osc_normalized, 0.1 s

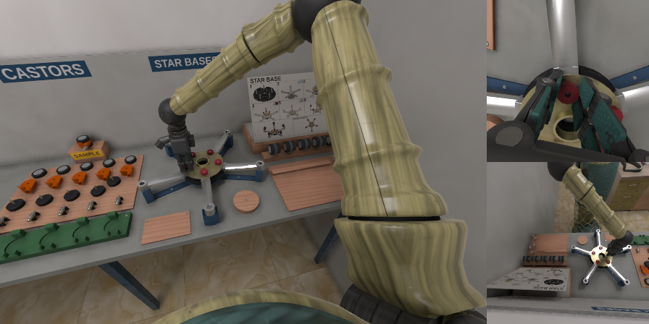R 751 -63 94, 0 0 -100, 97 -22 0, 26. Base. Head -24 42. Camera 127 -35 624, 68 -30 -66, -40 -91 0

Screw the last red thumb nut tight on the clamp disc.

[0.000, 0.000, 0.000, 0.000, 0.000, 0.000, 0.30, 0.000, 0.000, 0.000, 0.000, 0.000]
